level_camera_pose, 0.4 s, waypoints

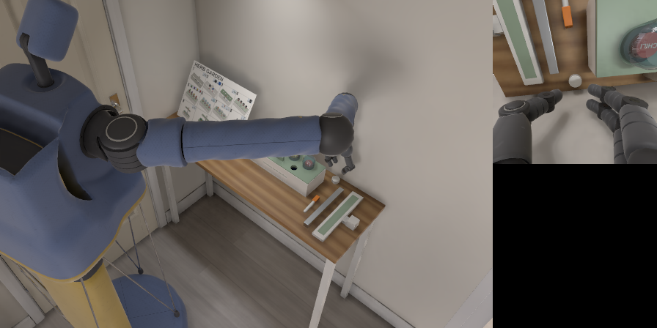R 400 1329 1273, 9 99 8, -60 -1 80, 43, tips 0 -34 176, 15 32 178, -15 32 179. Base. Camera 1441, 0 72 69, 100 0 0
R600832568509599508440499580043t500500500i500500500m500500500 B500500500

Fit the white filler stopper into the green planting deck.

R601841568510599508444499583043t500499501
